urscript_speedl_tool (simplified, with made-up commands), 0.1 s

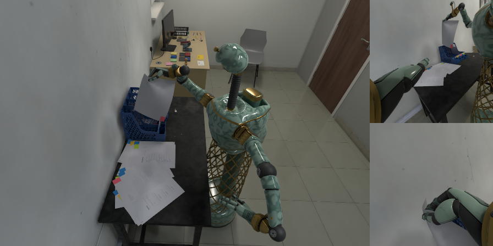R -182 557 1001, -75 38 -55, -63 -15 76, 0, tips 14 30 105, 18 39 104, 4 39 106. L 254 855 430, -2 78 62, 92 26 -30, 25, tips 46 -87 62, 22 -121 81, 3 -129 86. Camera 1102, 2 66 75, 100 -2 0

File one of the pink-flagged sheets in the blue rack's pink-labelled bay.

right: speedl(in_tool([-0.043, 0.178, -0.124, -0.28, -0.20, 0.47]), a=5)
right: rq_move(255)
right: set_thumb([0.000, 0.000, 0.000])
right: set_index([0.000, 0.000, 0.000])
right: set_middle([0.000, 0.000, 0.000])
left: speedl(in_tool([0.000, 0.000, 0.000, 0.00, 0.00, 0.00]), a=5)
left: rq_move(176)
left: set_thumb([0.000, 0.000, 0.000])
left: set_index([0.000, 0.000, 0.000])
left: set_middle([0.000, 0.000, 0.000])
